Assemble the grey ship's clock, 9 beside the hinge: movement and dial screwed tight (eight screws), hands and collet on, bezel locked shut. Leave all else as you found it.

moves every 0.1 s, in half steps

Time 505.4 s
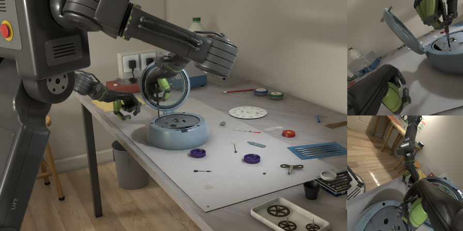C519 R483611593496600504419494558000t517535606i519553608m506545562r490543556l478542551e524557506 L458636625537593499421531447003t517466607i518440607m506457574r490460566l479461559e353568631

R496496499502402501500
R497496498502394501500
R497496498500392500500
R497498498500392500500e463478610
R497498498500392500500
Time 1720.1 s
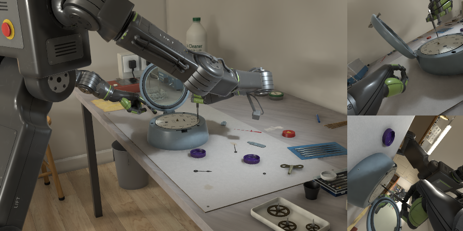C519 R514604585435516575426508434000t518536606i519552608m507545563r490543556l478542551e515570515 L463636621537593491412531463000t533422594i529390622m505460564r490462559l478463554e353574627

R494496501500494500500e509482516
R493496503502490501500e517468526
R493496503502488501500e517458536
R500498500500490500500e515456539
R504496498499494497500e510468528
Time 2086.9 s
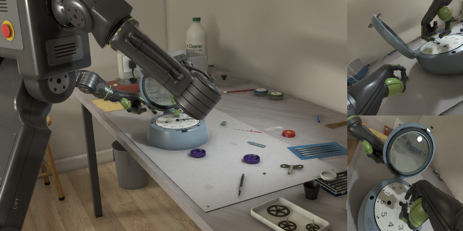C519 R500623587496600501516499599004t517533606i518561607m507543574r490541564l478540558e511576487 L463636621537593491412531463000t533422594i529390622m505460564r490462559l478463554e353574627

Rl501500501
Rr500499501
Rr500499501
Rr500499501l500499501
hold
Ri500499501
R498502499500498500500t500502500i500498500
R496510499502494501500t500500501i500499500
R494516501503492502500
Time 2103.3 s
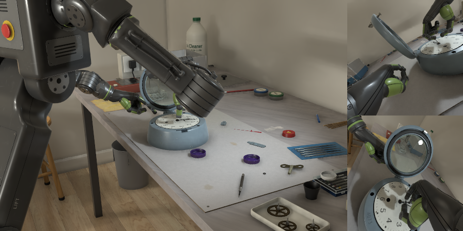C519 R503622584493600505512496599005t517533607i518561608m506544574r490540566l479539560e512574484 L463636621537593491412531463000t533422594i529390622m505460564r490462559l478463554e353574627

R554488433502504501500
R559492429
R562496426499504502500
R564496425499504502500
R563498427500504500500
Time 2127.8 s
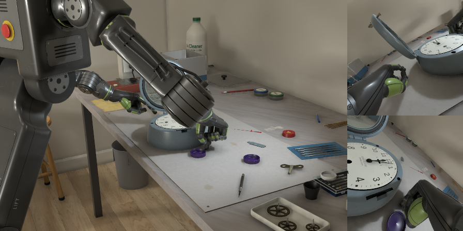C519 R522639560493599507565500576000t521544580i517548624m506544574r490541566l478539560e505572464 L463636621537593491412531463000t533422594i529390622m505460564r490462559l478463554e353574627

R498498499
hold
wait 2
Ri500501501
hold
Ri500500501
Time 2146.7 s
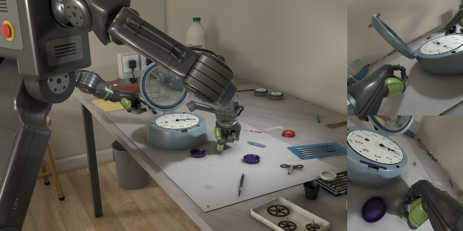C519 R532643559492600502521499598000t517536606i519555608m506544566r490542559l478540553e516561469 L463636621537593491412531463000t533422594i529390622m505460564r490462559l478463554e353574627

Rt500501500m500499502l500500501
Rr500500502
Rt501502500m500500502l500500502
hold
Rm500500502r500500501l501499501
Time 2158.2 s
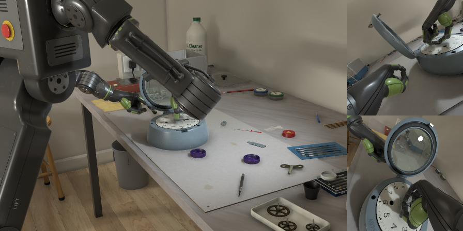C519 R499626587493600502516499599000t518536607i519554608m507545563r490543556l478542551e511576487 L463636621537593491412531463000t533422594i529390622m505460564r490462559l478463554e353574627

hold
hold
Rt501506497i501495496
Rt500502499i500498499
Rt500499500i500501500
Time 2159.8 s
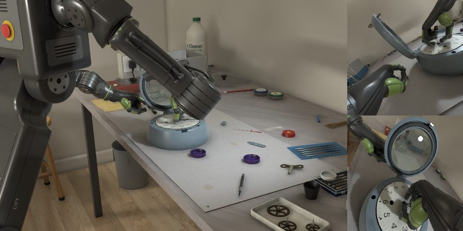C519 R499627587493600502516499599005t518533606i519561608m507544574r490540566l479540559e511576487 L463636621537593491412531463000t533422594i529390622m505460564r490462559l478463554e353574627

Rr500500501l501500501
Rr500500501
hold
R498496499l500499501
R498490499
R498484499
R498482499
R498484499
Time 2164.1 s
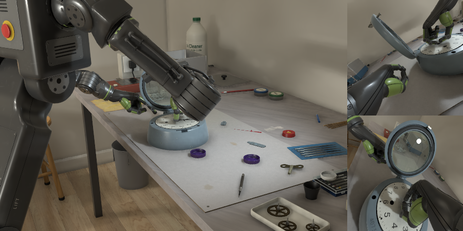C519 R499626587493600506516495599000t518537607i518556609m507544574r490540566l479539560e511576485 L463636621537593491412531463000t533422594i529390622m505460564r490462559l478463554e353574627

Rt500498499i500498498
Rt500499499m500500498r500500497l500501498
Rt500501499i500497499m500500497l501500497
Rm500500497r500500497l501500497
Rt500500501i500500501m499500500r499500500l501500500
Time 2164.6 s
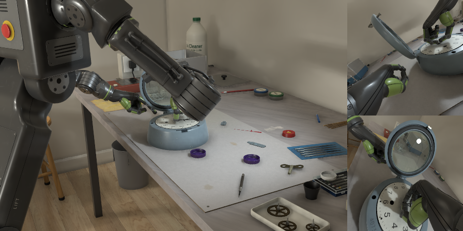C519 R499626587493600506516495599000t517537606i519552607m507544571r490540563l479539557e511576485 L463636621537593491412531463000t533422594i529390622m505460564r490462559l478463554e353574627

Rt500504501i500499501m499500503r500500503l500500503
Rm500500503
Rt500502500i500499500
Rt500502498i500498499m500500499r500500499l500500499
Rm500500497r500500497l500500498
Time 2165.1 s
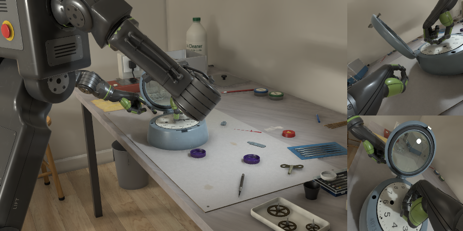C519 R499626587493600506516495599000t517538607i519551608m506544573r490540566l479539559e511576485 L463636621537593491412531463000t533422594i529390622m505460564r490462559l478463554e353574627

Rt501503498i501497499m500500497l500500497
Rm500500497r500500497
Rr500501498l501501498
Rm500500498r500501498
Rl500501499
hold
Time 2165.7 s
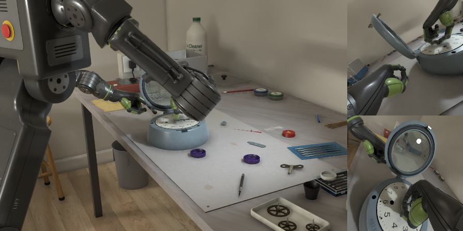C519 R499626587493600506516495599000t518538607i520550607m506544569r490541561l479540555e511576485 L463636621537593491412531463000t533422594i529390622m505460564r490462559l478463554e353574627

Rt500502499i500501500m500500501r499500500
Rt500499499i499506500m500500503r500500502l500499502
Rt500496500i499510501m500500505r500501503l501498503
Ri498509500r500501503l501499504
Ri499505500m500500503r500500502l500500502
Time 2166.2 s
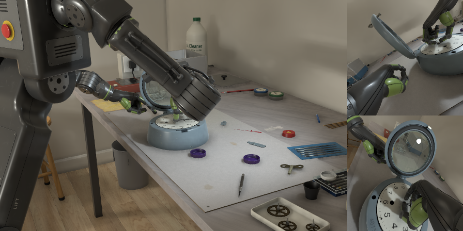C519 R499626587493600506516495599002t518534606i518560608m506544573r490542564l479539559e511576485 L463636621537593491412531463000t533422594i529390622m505460564r490462559l478463554e353574627

hold
Rr500499501
hold
Rr500499501
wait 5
R498498499497500501500
R498500499
R498500499497500501500
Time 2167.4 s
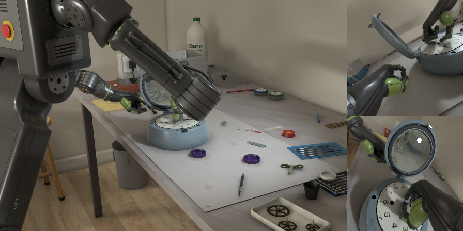C519 R499626587493600505516497599003t518534607i518560608m506543575r490540566l478539559e511576486 L463636621537593491412531463000t533422594i529390622m505460564r490462559l478463554e353574627

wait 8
R500496500
hold
hold
hold
hold
hold
hold
hold
Rt500505500i500495500
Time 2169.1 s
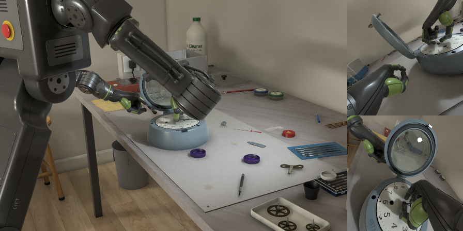C519 R499626587492600504516497599003t518534607i518560608m506543575r490540566l478539559e511576486 L463636621537593491412531463000t533422594i529390622m505460564r490462559l478463554e353574627

hold
Ri501495500
Rt500497500i501495500
Ri500495500
Rt500500499i500498499m500500499r500500499
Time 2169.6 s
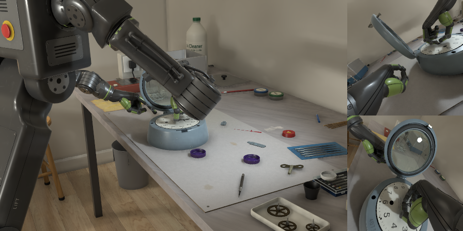C519 R499626587492600504516497599000t517535607i519553608m506543574r490540566l478539559e511576486 L463636621537593491412531463000t533422594i529390622m505460564r490462559l478463554e353574627

Rt500503498m500500497r500500497l501501498
Rt500504499i500498499m500500497l501500497
Ri500498499m500500497r500500497l500500497
Rm500500497r500501498l500501498
Rm500500497r500501498
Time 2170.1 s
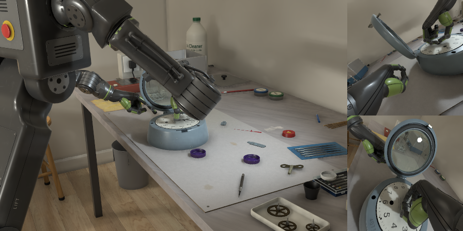C519 R499626587492600504516497599000t517537606i519553608m507544569r490541562l479540555e511576486 L463636621537593491412531463000t533422594i529390622m505460564r490462559l478463554e353574627

hold
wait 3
Rt501502499
hold
hold
hold
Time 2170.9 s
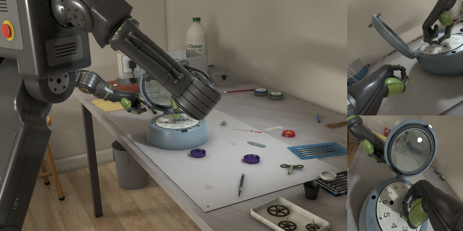C519 R499626587492600504516497599000t517537606i519553608m507544568r490541561l479540555e511576486 L463636621537593491412531463000t533422594i529390622m505460564r490462559l478463554e353574627

hold
Rt500501500i500499500
Rt500499500i500501500
Rt500497500i500503500
Rt500495500i499505500
Rt500498500
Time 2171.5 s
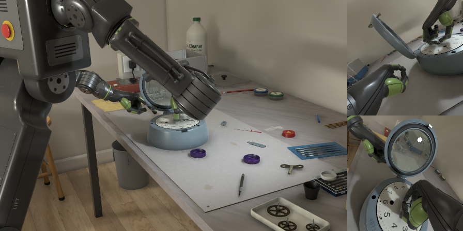C519 R499626587492600504516497599001t517534606i519556608m507544568r490541561l479540555e511576486 L463636621537593491412531463000t533422594i529390622m505460564r490462559l478463554e353574627

Rt500499500i499504500m500500501r500500501l500500501
Rm500500502r500500502l500500502
Rm500499503r500499503l500499503
Rm500499503r500500502l500499503
Rm500500502r500500502
Rm500500502
Rr500500501
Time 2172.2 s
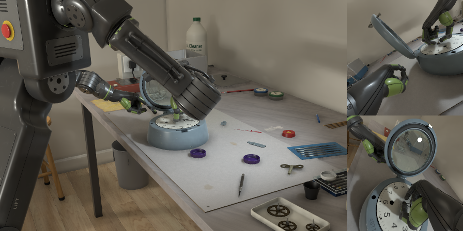C519 R499626587492600504516497599003t517533606i518560608m507543573r491541565l478539559e511576486 L463636621537593491412531463000t533422594i529390622m505460564r490462559l478463554e353574627

Rm499501502
hold
Rm500501501
hold
hold
hold
R498500499
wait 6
Rt500505500i501494500
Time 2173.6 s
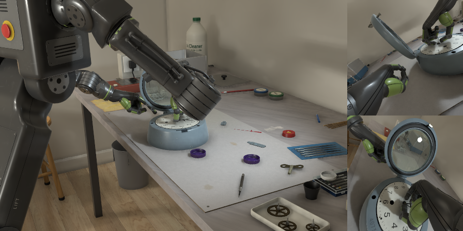C519 R499626587492600504516497599004t517533606i518560608m506544574r491541565l478539559e511576486 L463636621537593491412531463000t533422594i529390622m505460564r490462559l478463554e353574627

hold
Ri501494499
Rt500499500i500495499
Rt500499499i500497498m500500499
Rm500500497r499500498l501500498
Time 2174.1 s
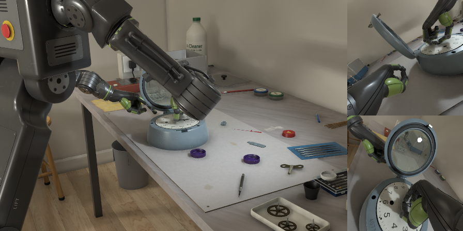C519 R499626587492600504516497599000t517536606i519554609m507544574r491541565l478539559e511576486 L463636621537593491412531463000t533422594i529390622m505460564r490462559l478463554e353574627

Rt501502499i501497498m500500497r500500497
Rm500500497r500500497l500500497
Rm500500497r500501498
Rr500501498l500501498
hold
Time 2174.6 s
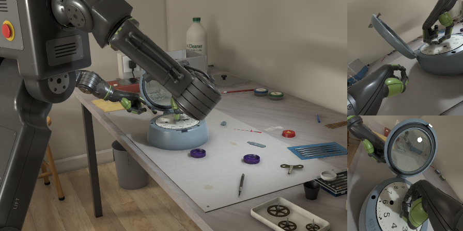C519 R499626587492600504516497599000t518536606i519554608m507544569r490541561l479540555e511576486 L463636621537593491412531463000t533422594i529390622m505460564r490462559l478463554e353574627

Rm500500499
hold
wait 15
R498496499
hold
hold
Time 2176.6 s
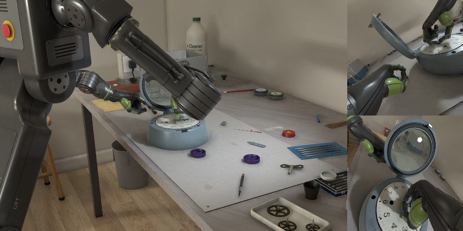C519 R499626587492600504516497599000t518536606i519554608m507544568r490541561l479540555e511576486 L463636621537593491412531463000t533422594i529390622m505460564r490462559l478463554e353574627

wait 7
R498496499
hold
hold
hold
hold
hold
hold
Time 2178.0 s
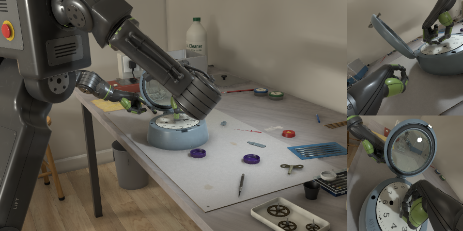C519 R499626587492600504516497599000t518536606i519554608m507544568r490541561l479540555e511576486 L463636621537593491412531463000t533422594i529390622m505460564r490462559l478463554e353574627

Rt500504498i500495497
Rt500507496i501492495m500500499r499500498l500500499
Rt501509495i502490494m500500497r499500497l500501498
hold
Rm500500497r500501498l500501498
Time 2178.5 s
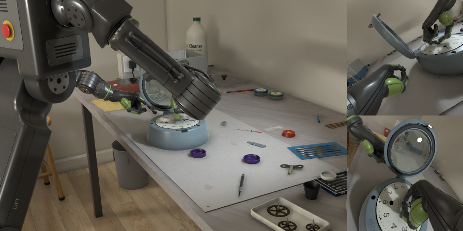C519 R499626587492600504516497599000t517536606i519554608m507544566r490541558l478541553e511576486 L463636621537593491412531463000t533422594i529390622m505460564r490462559l478463554e353574627

Rm500501498r500501498l500500498
Rm500501498
hold
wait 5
R498500499
hold
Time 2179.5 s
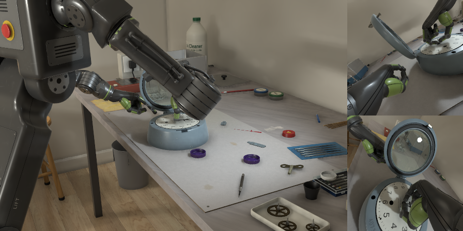C519 R499626587492600504516497599000t517536606i519554608m507545563r490542557l478541551e511576486 L463636621537593491412531463000t533422594i529390622m505460564r490462559l478463554e353574627

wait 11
R498500499
hold
hold
hold
hold
hold
hold
hold
hold
hold
hold
R498500499
hold
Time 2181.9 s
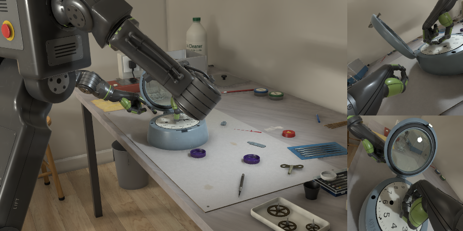C519 R499627587492600504516497599000t517536606i519554608m507545563r490542557l478541551e511576486 L463636621537593491412531463000t533422594i529390622m505460564r490462559l478463554e353574627

hold
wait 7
R498502499
hold
hold
hold
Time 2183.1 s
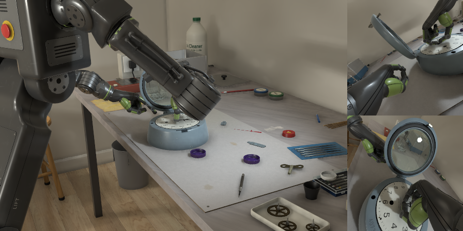C519 R499627588492600504516497599000t517536606i519554608m507545563r490542557l478541551e511576486 L463636621537593491412531463000t533422594i529390622m505460564r490462559l478463554e353574627

Rt502514492i502486491r500501500
Rt502518489i503483488
Rt503518489r500501499
hold
hold
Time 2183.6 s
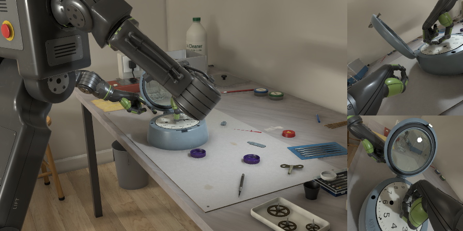C519 R499627588492600504516497599000t517536606i519554608m507545563r490543556l478541551e511576486 L463636621537593491412531463000t533422594i529390622m505460564r490462559l478463554e353574627

hold
hold
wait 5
R497504501
hold
hold
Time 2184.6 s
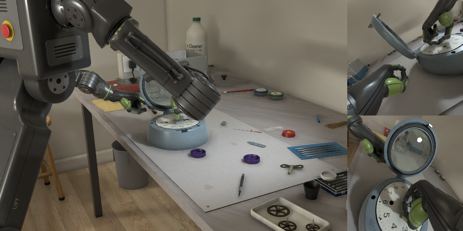C519 R499627588492600504516497599000t517536606i519554608m507545563r490543556l478541551e511576486 L463636621537593491412531463000t533422594i529390622m505460564r490462559l478463554e353574627

hold
hold
hold
hold
hold
hold
R497506498
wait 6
R496508499
hold
hold
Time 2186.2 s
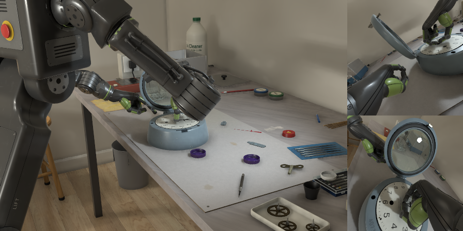C519 R499627588493600504516497599000t517536606i519554608m507545563r490543556l478541551e511576486 L463636621537593491412531463000t533422594i529390622m505460564r490462559l478463554e353574627

hold
hold
hold
R497508498
hold
hold
hold
hold
hold
hold
R497510498
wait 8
R497512498
hold
hold
hold
R497510498
hold
hold
hold
R497508498
hold
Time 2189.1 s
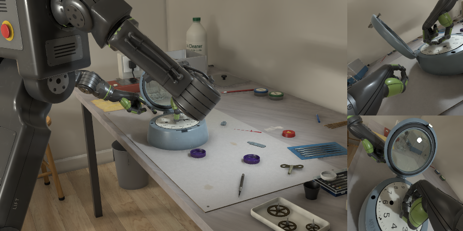C519 R499627588493600504516497599000t517536606i519554608m507545563r490543556l478541551e511576486 L463636621537593491412531463000t533422594i529390622m505460564r490462559l478463554e353574627

hold
hold
R497506498
hold
hold
hold
hold
R497504498
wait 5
R497502498
hold
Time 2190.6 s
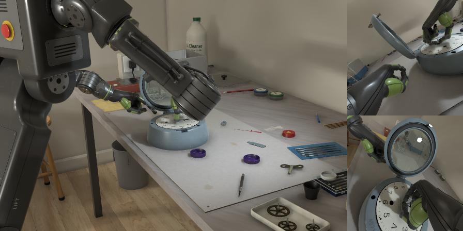C519 R499627588493600504516497599000t517536606i519554608m507545563r490543556l478541551e511576486 L463636621537593491412531463000t533422594i529390622m505460564r490462559l478463554e353574627

hold
Rt503516491i503485489m500500499
R497500498t502514493i502487491
Rt502512494i502488492
Rt502511495i502489493
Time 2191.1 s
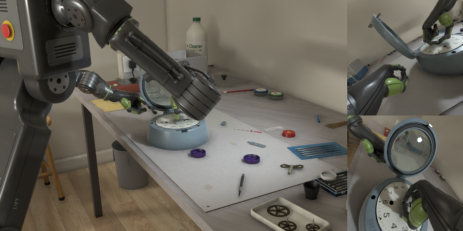C519 R499627588493600504516497599000t517536606i520554608m507545562r490543556l478541551e511576486 L463636621537593491412531463000t533422594i529390622m505460564r490462559l478463554e353574627

Rt502510495
Ri502490494
Rt502509496
Ri502491494
hold
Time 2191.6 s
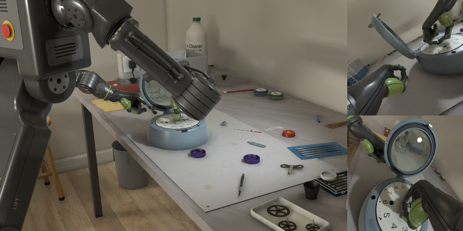C519 R499626588492600504516497599000t518536606i519554608m507545562r490543556l478541551e511576486 L463636621537593491412531463000t533422594i529390622m505460564r490462559l478463554e353574627

Rt502508496
hold
hold
hold
hold
hold
R497500498
hold
hold
R497498498
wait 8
R497496498
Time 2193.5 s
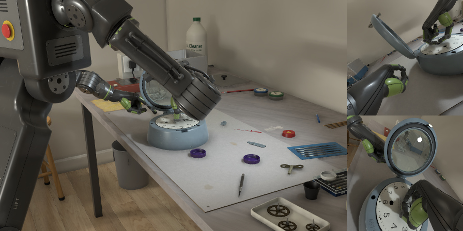C519 R499626588492600504516497599000t518536606i519554608m507545562r490543556l478541551e511576486 L463636621537593491412531463000t533422594i529390622m505460564r490462559l478463554e353574627

hold
hold
hold
hold
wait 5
R497496501
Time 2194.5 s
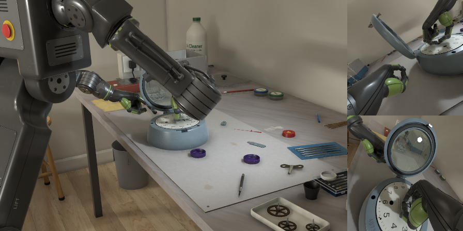C519 R499626587492600504516497599000t518536606i519554608m507545562r490543556l478541551e511576486 L463636621537593491412531463000t533422594i529390622m505460564r490462559l478463554e352574627

hold
hold
hold
hold
hold
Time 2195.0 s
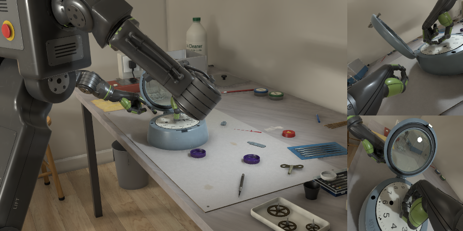C519 R499626588492600504516497599000t518536606i519554608m507545562r490543556l478541551e511576486 L463636621537593491412531463000t533422594i529390622m505460564r490462559l478463554e353574627

hold
hold
hold
hold
R498498499t501508496
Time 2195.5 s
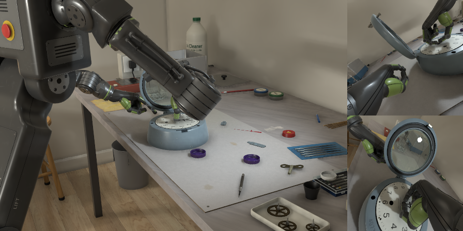C519 R499626588492600504516497599000t518536606i519554608m507545562r490543556l478541551e511576486 L463636621537593491412531463000t533422594i529390622m505460564r490462559l478463554e353574627

hold
hold
hold
hold
hold
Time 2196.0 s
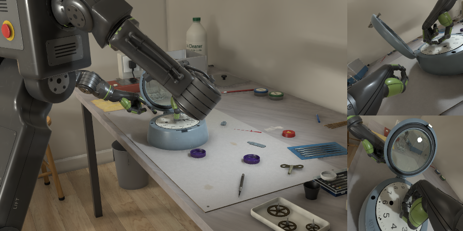C519 R499626588492600504516497599000t518536607i519554608m507545562r490543556l478541551e511576486 L463636621537593491412531463000t533422594i529390622m505460564r490462559l478463554e353574627

hold
hold
hold
hold
hold
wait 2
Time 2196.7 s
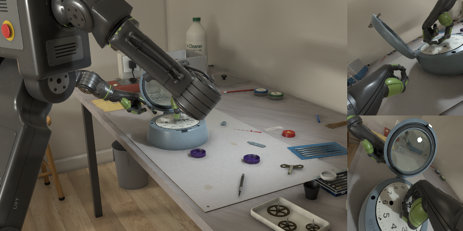C519 R499626588492600504516497599000t518536607i519554608m507545562r490543556l478541551e511576486 L463636621537593491412531463000t533422594i529390622m505460564r490462559l478463554e353574627

R498496499
hold
hold
hold
hold
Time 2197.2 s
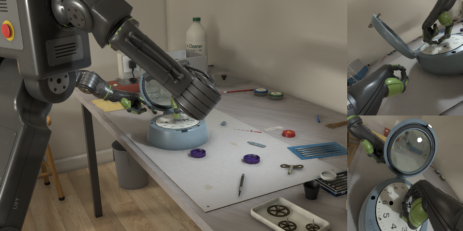C519 R499626588492600504516497599000t518536607i519554608m507545562r490543556l478541551e511576486 L463636621537593491412531463000t533422594i529390622m505460564r490462559l478463554e353574627

hold
hold
Rt500507496i501493496
Ri501494496
R498496499t500506497i501494497
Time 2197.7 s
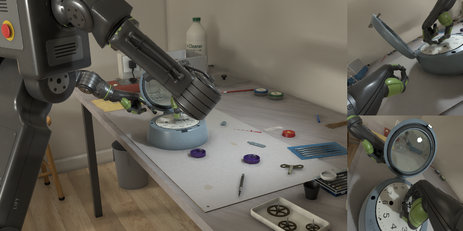C519 R499626588492600504516497599000t517536607i519554608m507545562r490543556l478541551e511576486 L463636621537593491412531463000t533422594i529390622m505460564r490462559l478463554e353574627

Ri501495497
R498494499t501505497
hold
R500494500m500500501
hold
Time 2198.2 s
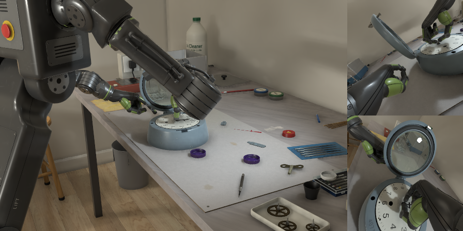C519 R499625588492600504516497599000t517535607i519554608m507545563r490543556l478541551e511576486 L463636621537593491412531463000t533422594i529390622m505460564r490462559l478463554e353574627

R498496499i501496498
R498496499
Rm500500501r500500501
hold
Rt500504498l501500501
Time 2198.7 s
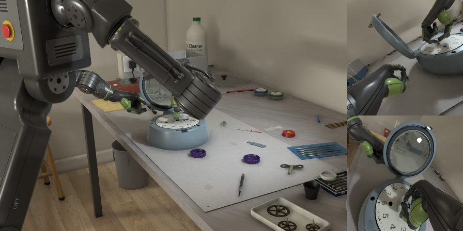C519 R499625588492600504516497599000t517536606i519554608m507545564r490543557l478541551e511576486 L463636621537593491412531463000t533422594i529390622m505460564r490462559l478463554e353574627

hold
hold
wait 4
R499500497
R499502497
R499502497
